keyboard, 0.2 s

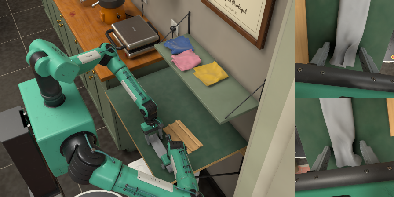R 38 1489 946, -13 97 23, 89 1 45, 66. L -38 1488 1104, 11 97 -24, -90 -1 -44, 66. Base. Camera 1504, -4 72 69, 100 5 0

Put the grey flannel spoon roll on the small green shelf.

R> x9 L> x9
